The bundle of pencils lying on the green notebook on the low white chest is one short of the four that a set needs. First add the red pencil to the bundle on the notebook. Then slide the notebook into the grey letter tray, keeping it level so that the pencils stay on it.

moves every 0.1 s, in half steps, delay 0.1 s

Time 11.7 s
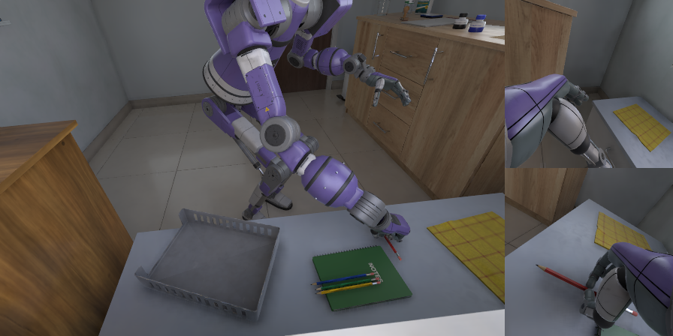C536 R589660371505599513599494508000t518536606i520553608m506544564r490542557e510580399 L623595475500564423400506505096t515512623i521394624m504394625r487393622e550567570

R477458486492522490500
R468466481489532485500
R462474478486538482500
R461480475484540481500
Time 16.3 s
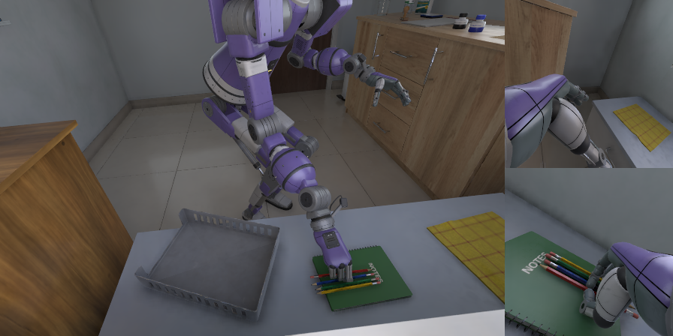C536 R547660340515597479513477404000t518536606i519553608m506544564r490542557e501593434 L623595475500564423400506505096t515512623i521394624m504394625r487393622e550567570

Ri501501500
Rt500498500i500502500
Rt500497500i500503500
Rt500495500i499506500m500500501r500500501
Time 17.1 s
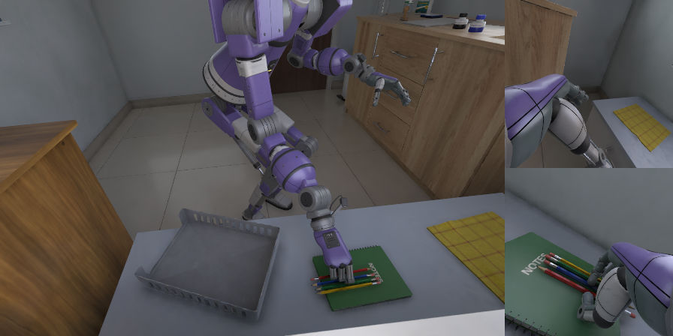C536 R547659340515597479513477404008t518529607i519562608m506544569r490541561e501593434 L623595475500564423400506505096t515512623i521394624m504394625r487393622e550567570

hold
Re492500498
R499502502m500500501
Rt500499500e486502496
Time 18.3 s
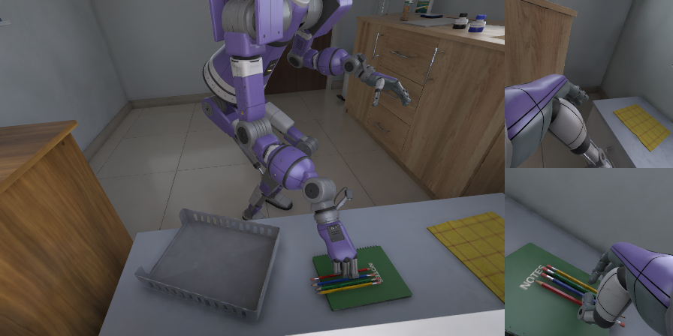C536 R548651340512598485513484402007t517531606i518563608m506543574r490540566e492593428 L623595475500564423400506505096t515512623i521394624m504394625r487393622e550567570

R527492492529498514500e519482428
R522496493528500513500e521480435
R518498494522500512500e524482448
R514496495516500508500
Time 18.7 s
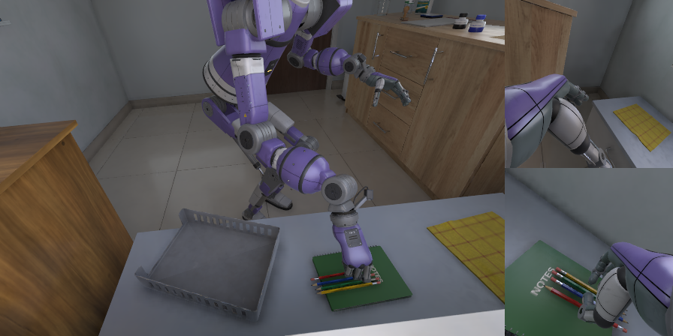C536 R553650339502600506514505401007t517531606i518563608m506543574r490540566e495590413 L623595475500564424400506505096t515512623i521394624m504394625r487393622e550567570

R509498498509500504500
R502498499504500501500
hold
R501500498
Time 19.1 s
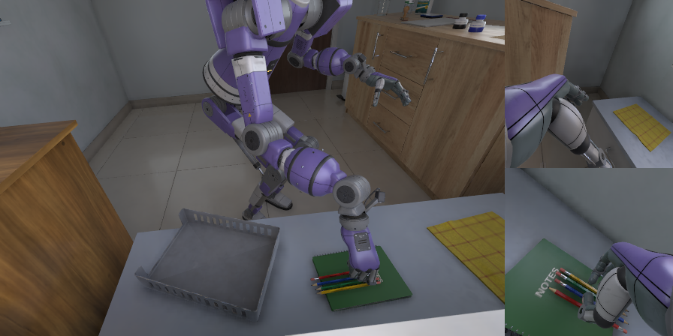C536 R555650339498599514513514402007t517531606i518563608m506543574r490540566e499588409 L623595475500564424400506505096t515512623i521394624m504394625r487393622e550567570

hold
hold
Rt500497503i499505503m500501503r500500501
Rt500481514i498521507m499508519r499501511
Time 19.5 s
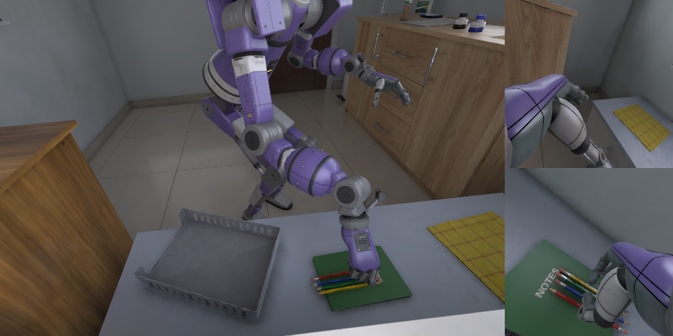C536 R555650339498599514513514402007t517531606i518563608m506544574r490540566e499588409 L623595475500564423400506505096t515512623i521394624m504394625r487393622e550567570

Rt500455514i497548506m497538539r498518537
Rt498444501i503555498m497568535r497560547
Rt496453488i505543492m496576514r498579530
Rt497474486i505522491m502551496r499572501
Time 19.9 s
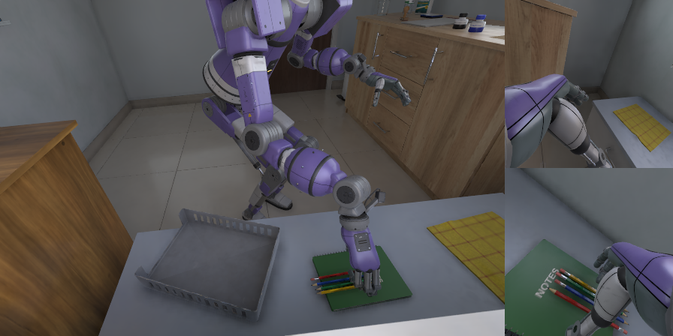C536 R555650339498599514513514402096t517481619i517616614m502592616r488574613e499588409 L623595475500564423400506505096t515512623i521394624m504394625r487393622e550567570

Rt500490492m502523493
Rt501496496i501503498m502508496r500516492
hold
R500512500
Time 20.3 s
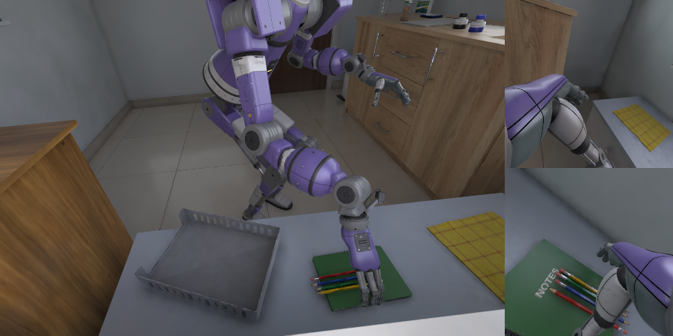C536 R555650339498599514513514402096t515464607i521630607m504629609r487630605e499588409 L623595475500564424400506505096t515512623i521394624m504394625r487393622e550567570

R499526502
R499534502500498500500
R499534502
R501530502
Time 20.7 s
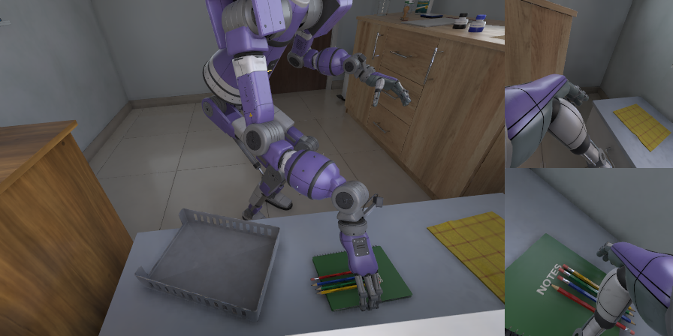C536 R555655339498599514514514402096t515464606i521630607m504630608r487631605e500587409 L623595475500564424400506505096t515512623i521394624m504394625r487393622e550567570

R501522502
R499516504
R498510508
R497506512
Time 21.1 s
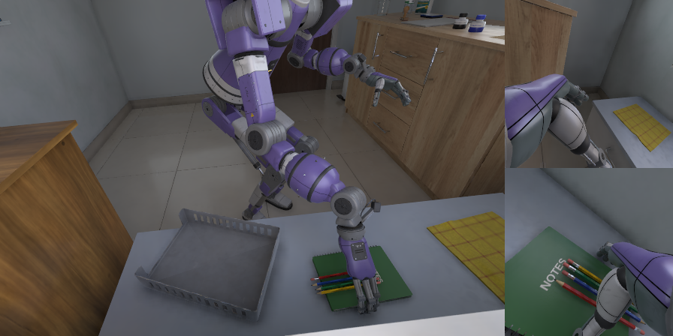C536 R555660340498599514514514402096t515464606i521630607m504630608r487631605e501587409 L623595475500564424400506505096t515512623i521394624m504394625r487393622e550567570

R499502512e487502503
R497504512496500499500e483502502
R498508508490500499500e483504504
R499510504488500499500
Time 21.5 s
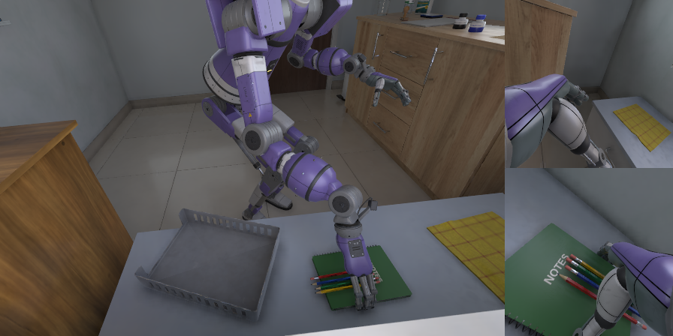C536 R555661342498599511514511402096t515464606i521631607m504631608r487631605e499588410 L623595475500564424400506505096t515512623i521394624m504394625r487393622e550567570

R499510502486500496500
R499512502486500496500i500499501
R501512502488500499500i500498501
R499512502492500500500
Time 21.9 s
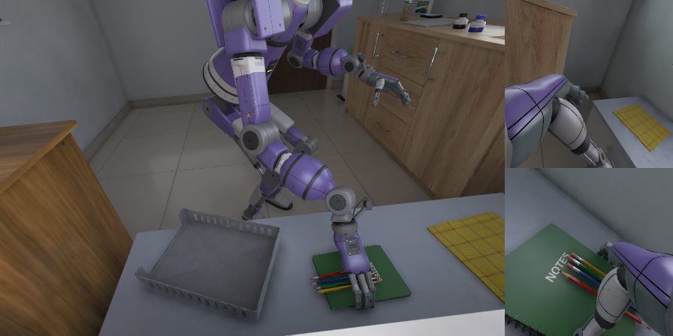C536 R555662342500600501514501401096t515463606i521631607m504631608r487631605e497589412 L623595475500564423400506505096t515512623i521394624m504394625r487393622e550567570

hold
R498514501
hold
Rt501501502
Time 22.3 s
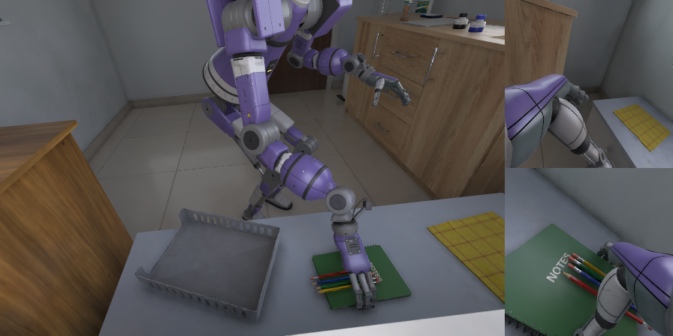C536 R555663342500600501515501401096t514463605i521630607m504631608r487631605e497589412 L623595475500564423400506505096t515512623i521394624m504394625r487393622e550567570

Rt501502502
Rt501503504m500498502r501498502
Rt501506507i500499501m500495505r501495505
Rt501506506
Rt501504504m500499500r500499500
Rt501505503i500497502m500498499r500497501
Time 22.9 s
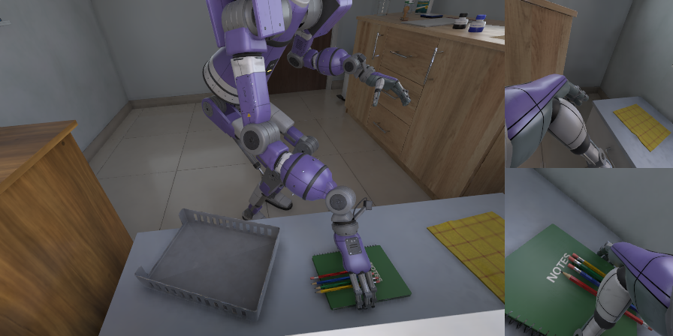C536 R555663342500600501515501401096t514463606i521630607m504629610r488629607e497589412 L623595475500564423400506505096t515512623i521394624m504394625r487393622e550567570

hold
Rm500498501r500499501
Rt501506505i500497502m500498501r500499501
R497512503t501507506i500496503
R499512510494494500500m500497501r500498501
R505514520494486500500t501508507i500495503r500497501
R508514531494478500500t500509507m500496502
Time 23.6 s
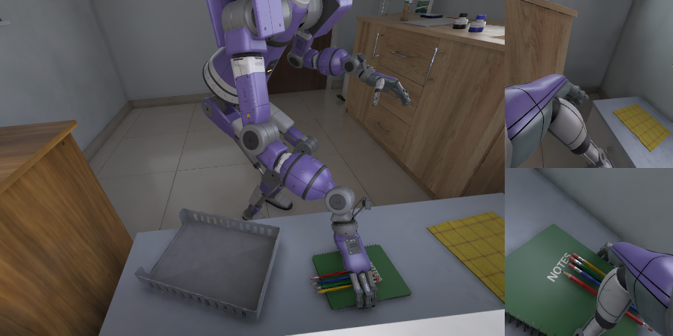C536 R556663343500600500520500402096t515463605i520630607m504629609r487629607e496589412 L623595475500564423400506505096t515512623i521394624m504394625r487393622e550567570

R511516536492474500500t500510508i501494504r500498501
R509516535492474500500t500511508
R509516537492472500500
R508516533492472498500t501512509i500493504m501495502
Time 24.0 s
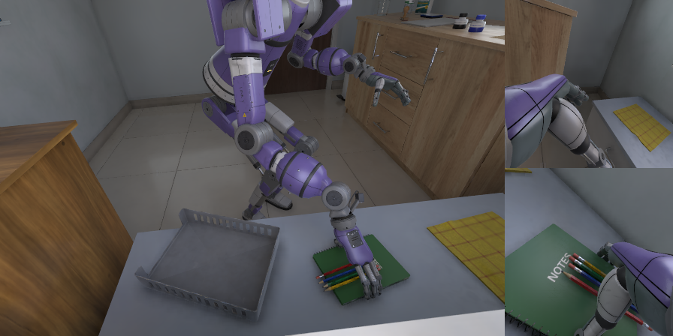C536 R558663348500600500536500407096t514463605i520629607m503629610r487629606e492590413 L623595475500564423400506505096t515512623i521394624m504394625r487393622e550567570

R507516531492472498500t501513510i500492505
R506516524490472497500
R507516520490472497500t501515510i501492505m501495502
R506516518492472498500
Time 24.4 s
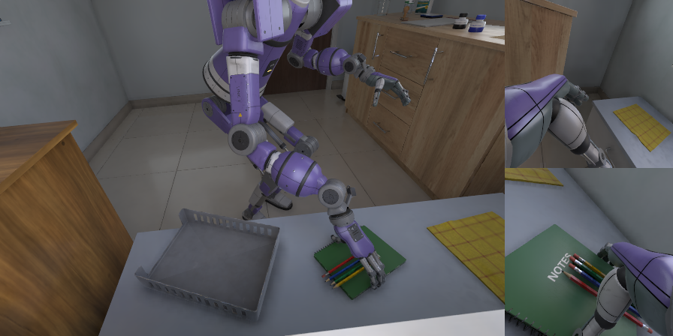C536 R561663353500600499554499416096t516463605i519629608m503628610r487628607e488589411 L623595475500564423400506505096t515512623i521394624m504394625r487393622e550567570

R506516518495470497500
R506514518495470497500
R506514518495470497500r501499501
R506514516495468497500
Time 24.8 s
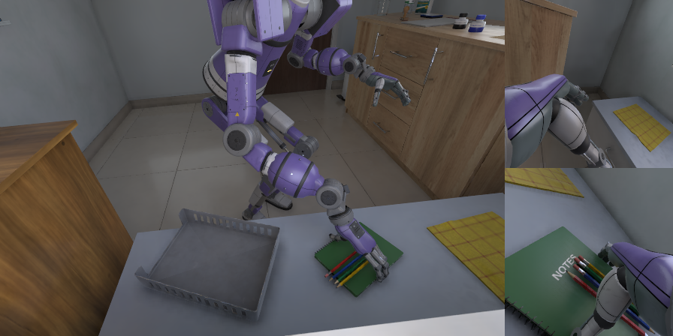C536 R563662357500600499570499429096t518462605i517629607m503628610r487627608e483587406 L623595475500564423400506505096t515512623i521394624m504394625r487393622e550567570

R506514516495466497500
R506514516495466497500r500498501
R504514516497468497500
R504516516496466499500t496513510i503493505
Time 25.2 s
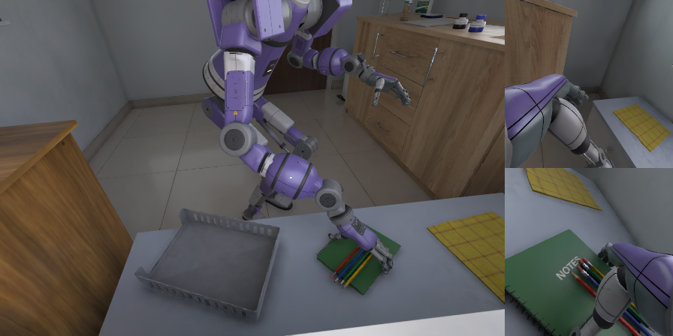C536 R565662360501600498583498444096t520463605i517629607m502628610r488625609e482583400 L623595475500564423400506505096t515512623i521394624m504394625r487393622e550567570

R504516516498466499500t496511508i503494504m502497502
R504516516498466499500t495506505i504498501m502498501r500501500
R504516517500466500500
R504514516499466502500
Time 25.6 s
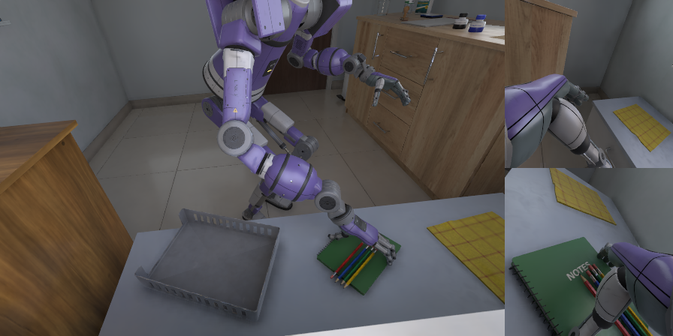C536 R566662362502600497592497460096t521463606i519627609m502629609r487626609e481580396 L623595475500564423400506505096t515512623i521394624m504394625r487393622e550567570

R506514516499466502500t494508505m503496502r500499501
R506514518500466500500t494508506i501497502
R503512521500466500500
R503512521499464502500t495510507i501496503m504494503r501498501
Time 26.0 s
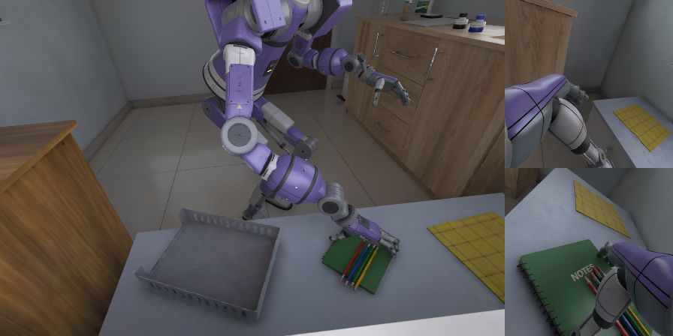C536 R569662365502600497598497479096t520463606i519627608m500631608r487627608e483576389 L623595475500564423400506505096t515512623i521394624m504394625r487393622e550567570

R503514521499466502500
R503514521501466502500t496511508i501495504m504493504
R502514523501466502500
R502512525501464502500t496513509i502494504r501498501
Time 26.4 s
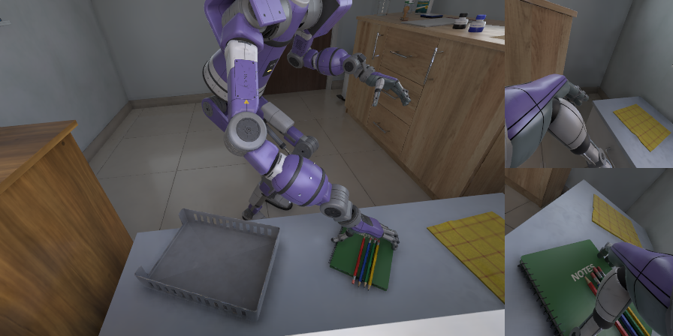C536 R570662367502600497600498499096t520463606i518628608m499631608r487626608e488571383 L623595475500564423400506505096t515512623i521394624m504394625r487393622e550567570

R501512527501464502500
R504514526499464502500
R504512526499464504500t495509506i502497502m505494503r501499501
R504512526501464504500t495505504i502499501m505495502r501500500
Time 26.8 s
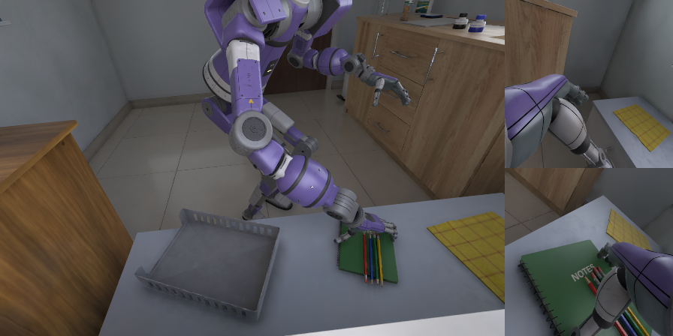C536 R572662370503600497598498520096t520464607i518627608m498631608r487626609e491570382 L623595475500564423400506505096t515512623i521394624m504394625r487393622e550567570

R504514524501466502500
R504512524499466502500
R506512526499464504500
R505512528501466504500
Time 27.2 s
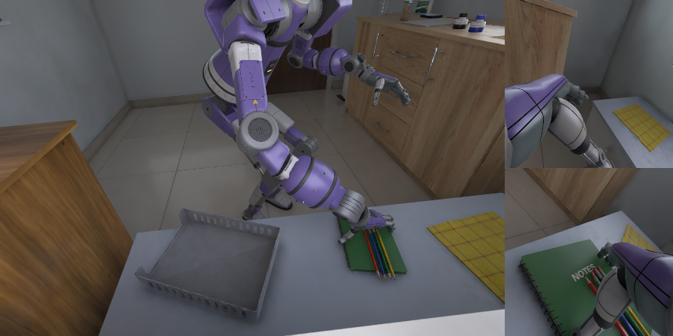C536 R574662374503600498592498540096t519463607i518628608m499632608r487627608e495572384 L623595475500564423400506505096t515512623i521394624m504394625r487393622e550567570

R507514531501466504500t497505503i502497502
R506514533499466504500
R507514535499464504500t499505503r500499501
R506514533499466504500t497506504i503498502r501499500
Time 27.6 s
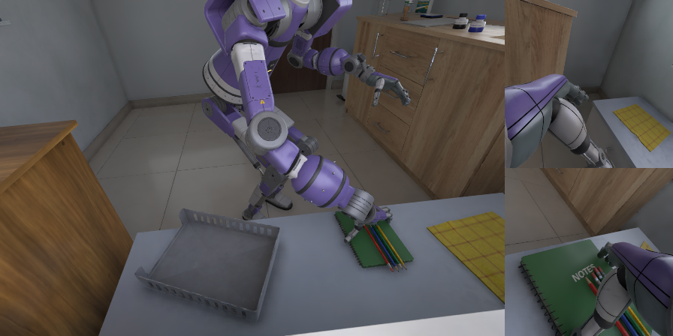C536 R576662379503600499582498558096t518463606i518628607m499632607r487627608e501572385 L623595475500564423400506505096t515512623i521394624m504394625r487393622e550567570

R506514534499466504500
R504514532498468506500t497507505i502497502r501499501
R505514530498470506500t498508506i502496503m505494504r501500500
R503514528498474506500
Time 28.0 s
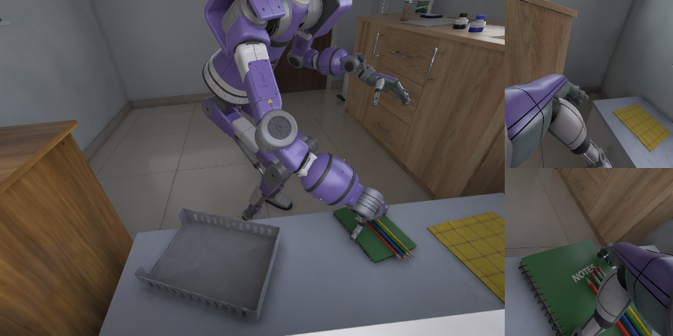C536 R579662385503600499568498573096t517464606i519628607m499632607r487627608e507573387 L623595475500564423400506505096t515512623i521394624m504394625r487393622e550567570

R501514521498480506500t499509507i502495504m505493504r501499501
R498516516499486504500t499508506i502496503r500499501
R496516509497492503500t499505504i502498502m504495503
hold
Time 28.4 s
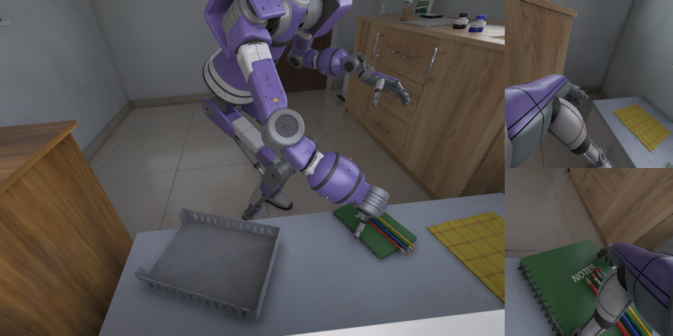C536 R580662387503600500561498579096t517463606i519628608m500632608r487627608e511573388 L623595475500564423400506505096t515512623i521394624m504394625r487393622e550567570

hold
R494512509t499503503i501499501m503497502
R494506509t500501500i500499500m500499500
R494500507t501500500i500499500m500500499r500501500
R497496503t501500500i501500500m501500500r501500500
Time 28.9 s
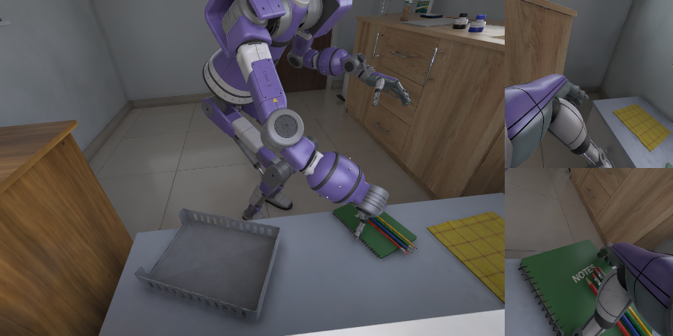C536 R580662388502600500561499579096t516463606i518628607m499632607r487627608e510573388 L623595475500564423400506505096t515512623i521394624m504394625r487393622e550567570

R503494495497506503500i501500500m501500500r501500500
R512494487497518505500
R517494484497526505500
R519494482497528505500r500500499
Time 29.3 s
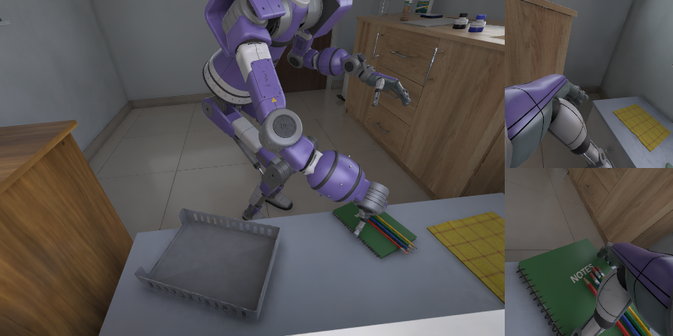C536 R580661387500600498565501576096t517464606i519628607m500632607r487627608e509572387 L623595475500564423400506505096t515512623i521394624m504394625r487393622e550567570

R520496480497530505500t499500500i501501500m502499501r500504496
R519496482497530503500m503499501
R519494484497530503500t498500500i501501500
R517496482497528505500m502499500
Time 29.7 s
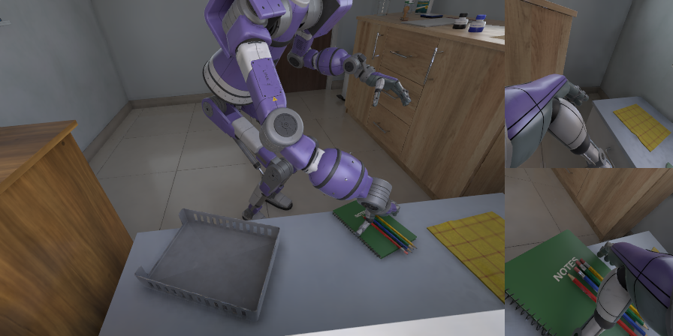C536 R584660383495600496580506559096t517464606i520629607m502632608r487630605e510571386 L623595475500564424400506505096t515512623i521394624m504394625r487393622e550567570

R514506485497522505500
R510516492497514505500i501500500
R503520497497506505500
R495516495497502503500
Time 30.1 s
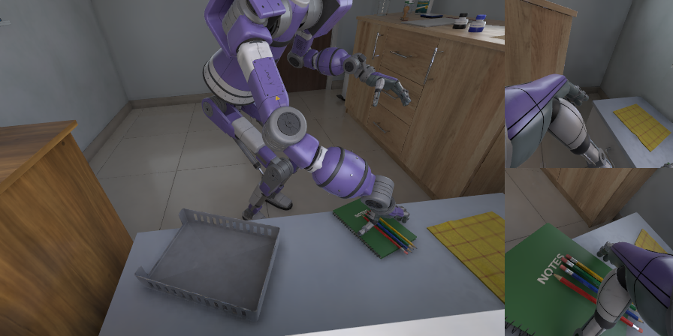C536 R587661380491599495589511545096t515464606i521630607m504631608r487631604e512571387 L623595475500564424400506505096t515512623i521394624m504394625r487393622e550567570

R489512495
R483512494499500502500
R485512494502500501500m499497503
R489514495503500497500m499494504
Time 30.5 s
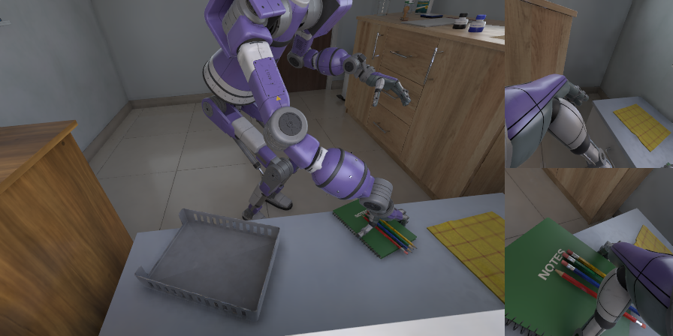C536 R586662379491599495589511544096t515464606i521631606m504635605r487631604e512572388 L623595475500564423400506505096t515512623i521394624m504394625r487393622e550567570

R493516496501500496500m500493505
R492516498501500496500m499492505
R492516498503500497500m499491505
R492516498502500499500i499497502m499491505
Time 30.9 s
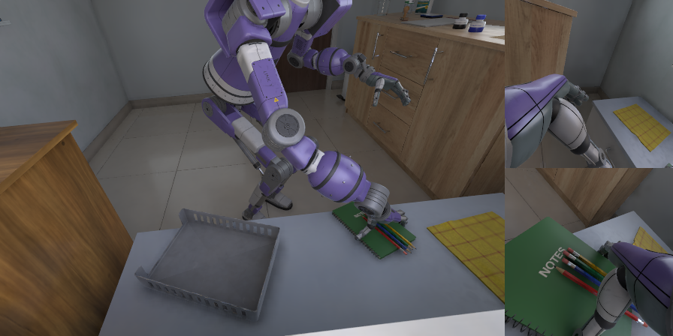C536 R586663379495600497590505544096t516463605i522631606m505634606r487631604e511573389 L623595475500564423400506505096t515512623i521394624m504394625r487393622e550567570

R492516500m499491505
Rm499491505
Rt498502502
Rm498490505
Rt498504504m499491506r500497503
R490514499t499506506i499499500r500495505
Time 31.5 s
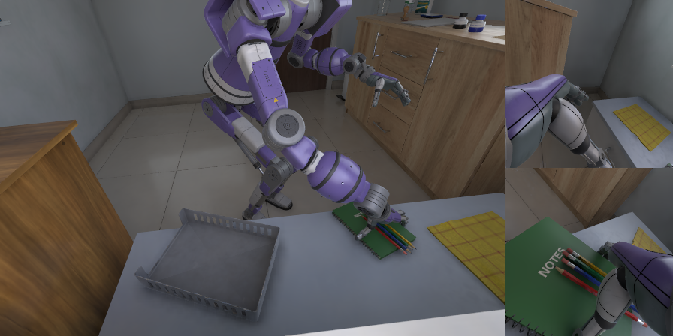C536 R586663379496600497590505544096t516463605i521630607m504633607r487631604e512573389 L623595475500564423400506505096t515512623i521394624m504394625r487393622e550567570

Rm500493506
R492512500r500499500
Rt499501501r500500499
Rm499491505
R492512500
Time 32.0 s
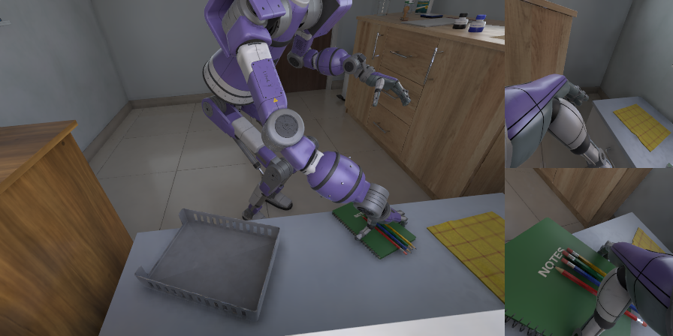C536 R586663378496600497590505544096t516463606i521630606m505633608r487629606e511573389 L623595475500564423400506505096t515512623i521394624m504394625r487393622e550567570

Ri500499501m499491506
hold
hold
Rt499502502i500498502m500495502
Rt499505504i500496503m500494502
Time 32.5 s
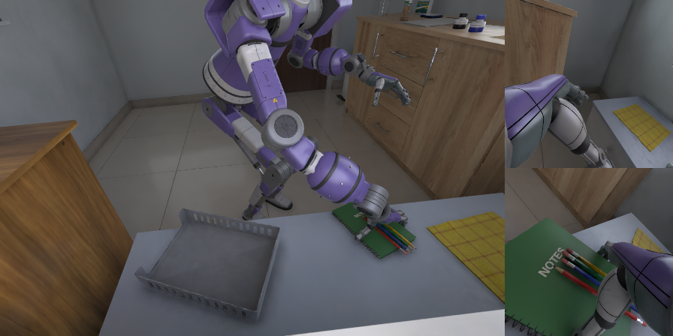C536 R586663378497600498590504544096t516463606i521631606m504633609r487630605e511573389 L623595475500564423400506505096t515512623i521394624m504394625r487393622e550567570

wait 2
R491512502500498500500i500497502
R490512506500490500500
R489512512502484501500
R488514515502480501500
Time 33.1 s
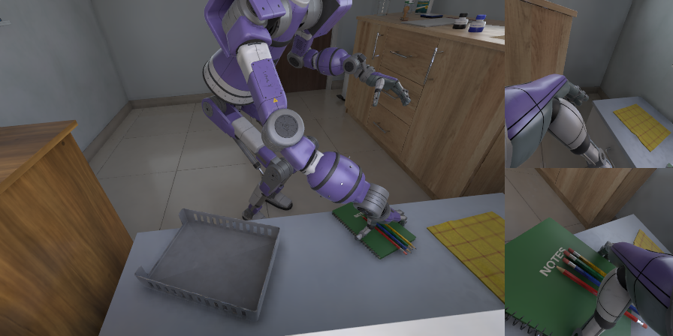C536 R586663379497600497588504547096t517463606i520630606m503631608r487629606e511573389 L623595475500564423400506505096t515512623i521394624m504394625r487393622e550567570

R487512517500478500500
R487512517500476500500
R487512517502476501500
R487512519502476501500
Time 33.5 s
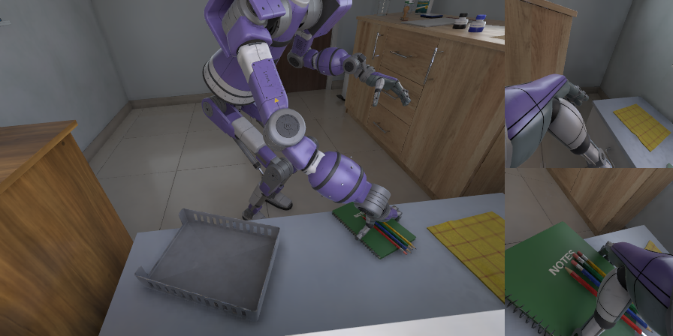C536 R585663381498600497581504558096t517463605i519632605m503630609r487629606e512573389 L623595475500564423400506505096t515512623i521394624m504394625r487393622e550567570

R487512519502476501500
R488512522501474502500
R489512520499476502500
R487512517500478500500
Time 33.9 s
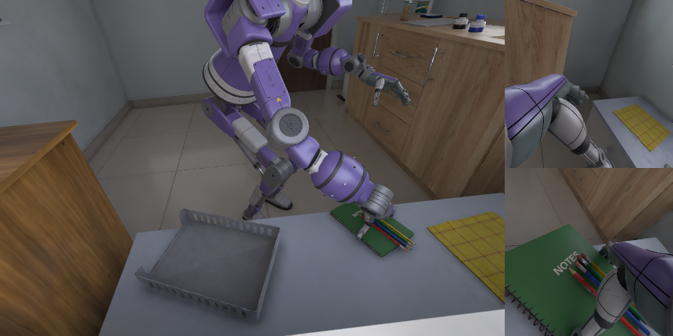C536 R584663384498600497572504569096t517463605i518632604m503630609r487629606e514573390 L623595475500564423400506505096t515512623i521394624m504394625r487393622e550567570

R486512515500480500500
hold
R492512508
hold
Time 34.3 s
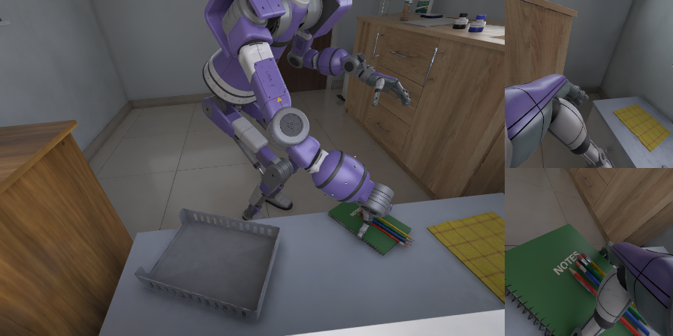C536 R583663386499600496567504575096t517463605i518632604m503630609r487629606e514573390 L623595475500564423400506505096t515512623i521394624m504394625r487393622e550567570

hold
R497504503502496501500
R492508506501494502500t498503503i503496504m501498501r500501500
R492506506t498501501i503497502m501500499r500501499
R492504506m501501499r500502499
R495496503t498501501i503496503m501501499r500501499
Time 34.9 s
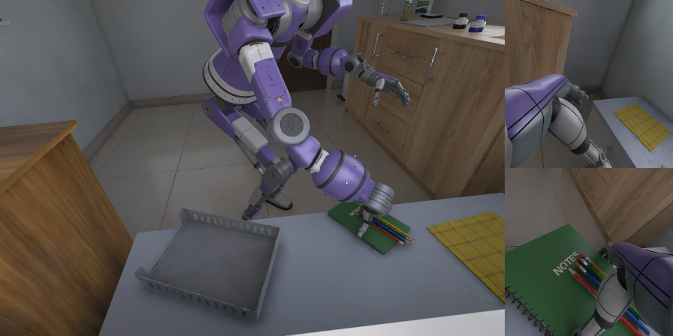C536 R582663386498600496566504575096t517463605i519633604m503630609r487630605e514573390 L623595475500564423400506505096t515512623i521394624m504394625r487393622e550567570

R495488503t498501501
R498478501t498501501i502496504
R498470499t499500500
R500464500i500499501
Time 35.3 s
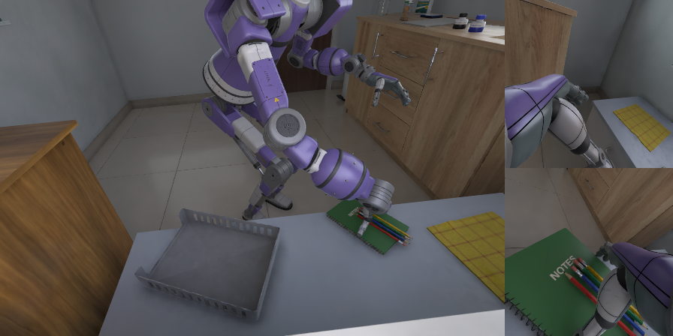C536 R582659386497600496565504576096t515464606i522629608m504631608r487631605e512572388 L623595475500564423400506505096t515512623i521394624m504394625r487393622e550567570

R499458502500498500500t501500500i499501499
R495448513495490503500t501500500
R485446527490482508500
R475462547481472516500
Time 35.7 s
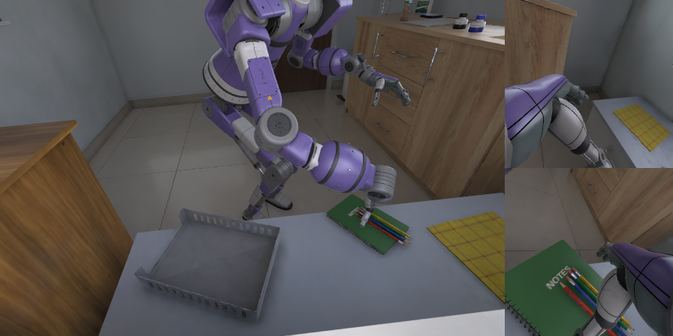C536 R581650388496600493561508579096t515464606i521629607m504631608r487631605e506569383 L623595475500564423400506505096t515512623i521394624m504394625r487393622e550567570

R469482562474464520500
R468488566470460521500e520486493
R471488565468460521500
R476490560464462520500
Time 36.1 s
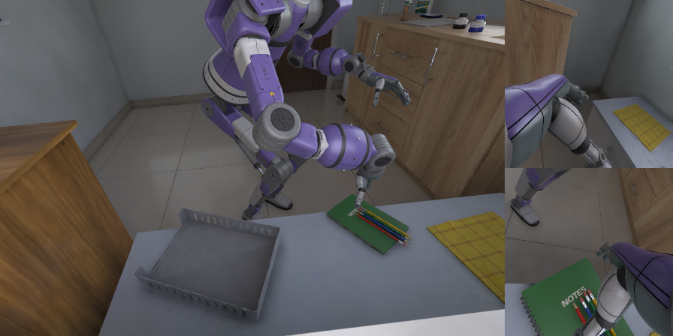C536 R573644402486594467531535588096t515464606i521630607m504631608r487631605e508565380 L623595475500564424400506505096t515512623i521394624m504394625r487393622e550567570

R481492559461464517500
R487496557457468514500
R494500554454472511500
R503508552452478508500
